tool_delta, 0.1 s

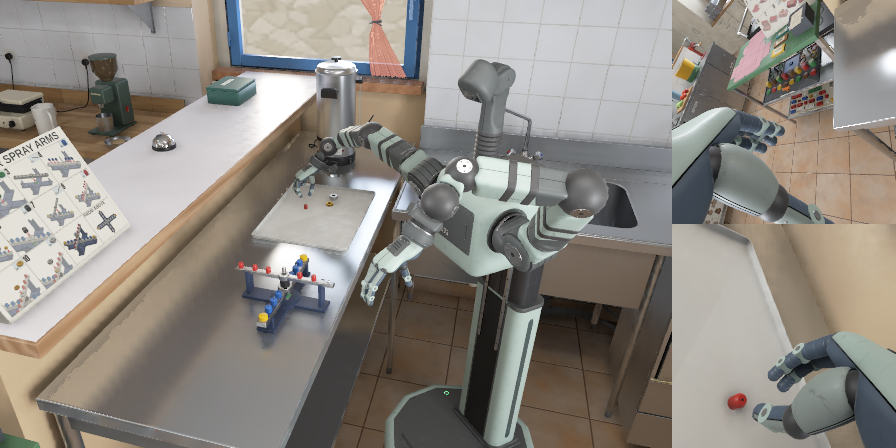R -117 939 1921, -1 100 -1, -96 -1 -26, 22, tips 13 22 105, 20 56 105, 5 56 105, -8 34 56. L 101 650 905, 0 100 0, 90 0 43, 81, tips 13 10 103, 18 -89 104, 3 -89 105, -11 -90 102. Base. Camera 1005, 0 49 87, 100 0 0

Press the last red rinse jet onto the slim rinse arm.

R501500500500500500499t500500500i500500500m500500500r500500500 L500500500500500500500
